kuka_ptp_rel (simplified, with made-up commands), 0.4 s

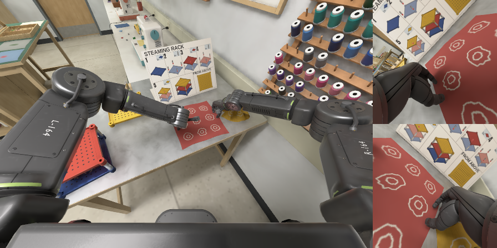R joints 81 37 -107 79 63 -34 38, 628 -166 16, 0 0 -100, 93 36 -1, 17, tips 13 19 104, 13 60 105, 5 36 62, -8 34 55, -18 33 50. L joints 94 13 -126 94 52 -68 121, 543 48 16, 0 0 -100, -93 -36 0, 17, tips 13 -19 105, 13 -60 105, 6 -36 63, -8 -34 56, -18 -33 50. Torso joints 701. Base. Head 0 52. Camera 130 -1 564, 61 0 -79, 0 -100 0

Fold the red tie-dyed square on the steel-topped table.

R: PTP_REL {A1 -0.63, A2 -0.42, A3 -0.01, A4 -0.78, A5 -0.27, A6 0.50, A7 0.00}
R: GRIP(16.5)
L: PTP_REL {A1 -0.72, A2 -0.08, A3 -0.13, A4 -0.59, A5 -0.55, A6 0.27, A7 0.07}
L: GRIP(16.8)
